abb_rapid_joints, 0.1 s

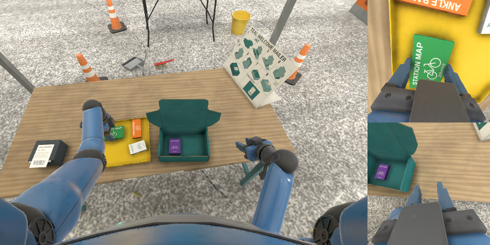R joints 23 -18 130 28 -79 -40, 435 -252 993, 63 23 -74, 34 -94 0, 38. L joints 20 32 48 2 -80 -101, 580 391 829, 1 -4 -100, -99 -17 0, 74. Torso joints 768. Base. Head 0 57. Camera 101 1 1680, 54 0 -84, 0 -100 0
T_ROB_R: MoveAbsJ [22.6,-18.2,129.8,27.7,-79.0,-40.0], vmax, fine, tool0;
T_ROB_R: g_MoveTo 37.8;
T_ROB_L: MoveAbsJ [20.2,32.0,48.0,2.3,-80.3,-101.1], vmax, fine, tool0;
T_ROB_L: g_MoveTo 74.5;
Set_torso [768.2];
Set_base [0.0,0.0,0.0];
Set_head [-0.1,57.4];

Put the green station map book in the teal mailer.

T_ROB_R: MoveAbsJ [22.7,-18.3,129.8,27.7,-79.0,-40.1], vmax, fine, tool0;
T_ROB_L: MoveAbsJ [18.5,26.4,63.4,2.3,-89.8,-93.5], vmax, fine, tool0;
T_ROB_L: g_MoveTo 69.8;
Set_base [0.1,0.2,0.0];
